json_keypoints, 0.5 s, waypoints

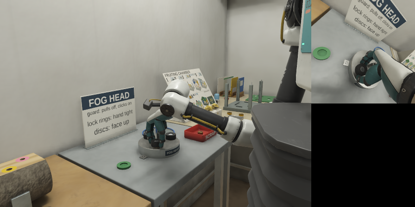R 441 -304 914, 0 0 -100, 76 -65 0, 39, tips 16 18 124, 24 73 125, 6 72 125, -10 42 56, -22 41 51. Camera 228 472 1234, 26 -94 -21, -97 -26 -3
{"arm": {"points": [440.7, -303.8, 1034.0, 418.2, -284.7, 914.0, 463.2, -323.5, 914.0], "thumb": [15.6, 18.5, 124.5], "index": [23.9, 73.5, 125.4], "middle": [6.2, 72.5, 125.5], "ring": [-9.9, 42.1, 56.4], "little": [-21.7, 41.2, 51.1]}}

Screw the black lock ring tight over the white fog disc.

{"arm": {"points": [440.0, -303.8, 1034.3, 408.9, -315.2, 914.3, 471.6, -293.0, 914.3], "thumb": [15.5, 16.1, 124.5], "index": [23.9, 77.3, 125.3], "middle": [6.2, 77.7, 125.5], "ring": [-9.9, 40.1, 62.4], "little": [-20.9, 39.3, 58.4]}}
